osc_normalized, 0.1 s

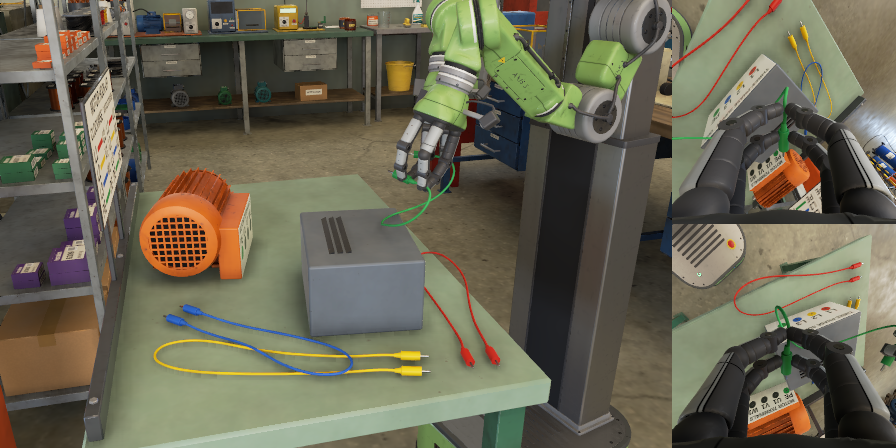R 359 42 240, 25 21 -95, 54 78 32, 0, tips 18 -3 147, 18 10 147, -18 15 146, -18 -10 146. L 504 190 253, 40 -2 -92, 84 39 36, 0, tips 19 8 147, 18 -8 147, -18 -12 146, -18 12 146. Base. Camera 1067 974 558, -43 -82 -37, -88 47 -1

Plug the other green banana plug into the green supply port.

[-0.079, 0.084, 0.033, 0.056, 0.043, -0.114, 1.00, 0.000, 0.000, 0.000, 0.000, 0.000, 0.000, 0.000, 0.000, 0.000, 0.000, 0.000, 0.000, -0.006, 0.070, 0.015, -0.031, 0.016, 0.119, 1.00, 0.000, 0.000, 0.000, 0.000, 0.000, 0.000, 0.000, 0.000, 0.000, 0.000, 0.000, 0.000, 0.000, 0.000, 0.000]
